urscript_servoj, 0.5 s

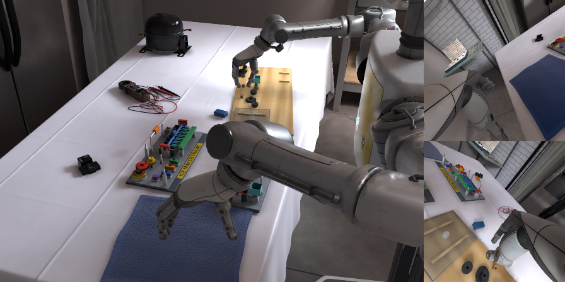R joints -26 79 18 115 82 -49 -4, 456 -582 99, 1 0 -100, 96 29 1, 9, tips 16 33 135, 16 69 135, 7 47 80, -11 43 71. L joints 68 110 -62 131 -99 55 -131, 453 358 257, 0 0 -100, -100 0 0, 104, tips 9 10 133, 25 -112 135, 6 -113 135, -11 -113 131. Torso joints 659. Base. Camera 327 1006 875, 13 -83 -54, -99 -15 -1
servoj([-0.4553, 1.3779, 0.3058, 2.0099, 1.4244, -0.8584, -0.0711]) # right
rq_move(233) # right
set_thumb([0.016, 0.033, 0.135]) # right
set_index([0.016, 0.069, 0.135]) # right
set_middle([0.007, 0.047, 0.080]) # right
set_ring([-0.011, 0.043, 0.071]) # right
servoj([1.1835, 1.9143, -1.0870, 2.2875, -1.7324, 0.9639, -2.2938]) # left
rq_move(0) # left
set_thumb([0.009, 0.010, 0.133]) # left
set_index([0.025, -0.112, 0.135]) # left
set_middle([0.006, -0.113, 0.135]) # left
set_ring([-0.011, -0.113, 0.131]) # left
set_torso([0.659])
set_base([0.000, 0.000, 0.0000])

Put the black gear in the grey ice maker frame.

servoj([-0.4841, 1.3191, 0.2865, 1.8920, 1.4809, -0.8276, -0.2530]) # right
rq_move(235) # right
set_index([0.016, 0.068, 0.135]) # right
set_middle([0.006, 0.047, 0.080]) # right
set_ring([-0.011, 0.044, 0.071]) # right
servoj([1.1839, 1.9134, -1.0867, 2.2874, -1.7337, 0.9657, -2.2931]) # left
set_base([0.000, 0.000, -0.0003])
